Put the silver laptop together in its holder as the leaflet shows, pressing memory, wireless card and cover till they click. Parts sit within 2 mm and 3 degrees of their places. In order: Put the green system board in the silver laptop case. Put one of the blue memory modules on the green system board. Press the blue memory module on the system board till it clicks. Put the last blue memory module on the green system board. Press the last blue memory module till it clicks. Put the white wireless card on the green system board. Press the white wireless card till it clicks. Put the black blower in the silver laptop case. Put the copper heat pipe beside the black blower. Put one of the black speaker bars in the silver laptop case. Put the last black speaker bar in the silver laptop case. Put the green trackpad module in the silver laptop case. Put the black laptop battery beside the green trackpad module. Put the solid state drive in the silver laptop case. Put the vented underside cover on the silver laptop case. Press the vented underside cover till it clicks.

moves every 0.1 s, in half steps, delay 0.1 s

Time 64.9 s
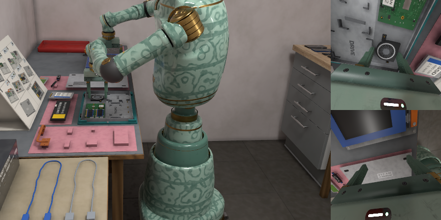C523 R433640729500600500599500514110e482576782 L431657644500600499401500486062e459603578

L499468492500504500500
L492454473500510500500
L487450450500520500460
L482468429500528500500
L480490414500534500500e523502435
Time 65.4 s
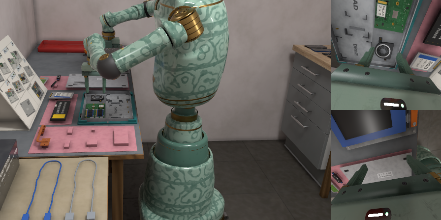C523 R433640729500600500599500514110e482576782 L430648638500600499400499495053e457597572

L478498410500538500500e531510436
L479500408500538500500
L477500408500536500500
L479502408500538500500
L479502408498538500500
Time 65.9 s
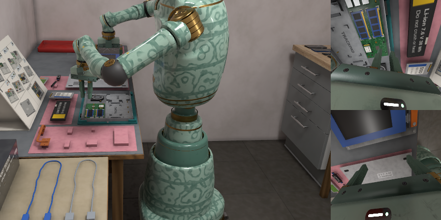C523 R433640729500600500599500514110e482576782 L424646614499600500404499528022e464598554

L477500408498538500500
L479500408500538500500
L479500408500538500500e533502464
L477500408500538500500
L479500408500538500500
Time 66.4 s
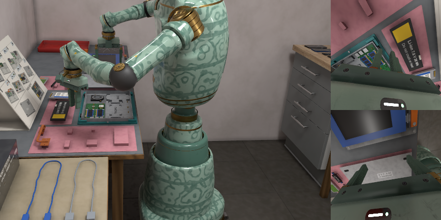C523 R433640729500600500599500514110e482576782 L418646589500600500420500560022e473597542

L479500408500538502500
L479500408498538502500
L479500408498538500500
L478500410500538500500
L477500408500538502500
